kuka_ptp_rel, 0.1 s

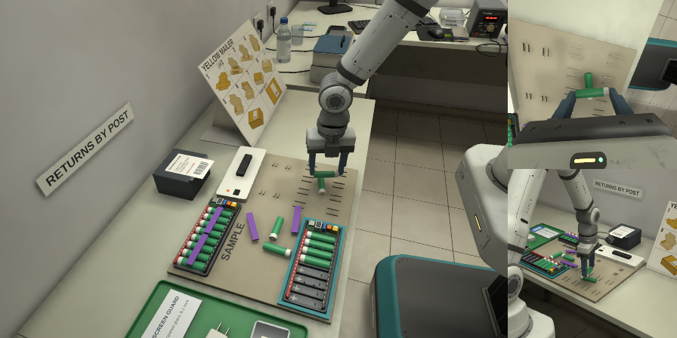R joints -1 30 121 -1 30 80, 504 3 827, -1 -1 -100, -98 -20 1, 64. Torso joints 456. Base. Camera 515 664 1408, 20 -72 -66, -97 -23 -5

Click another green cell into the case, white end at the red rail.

PTP_REL {A1 -2.56, A2 0.24, A3 -0.49, A4 -0.79, A5 0.56, A6 -7.86}
GRIP(54.8)
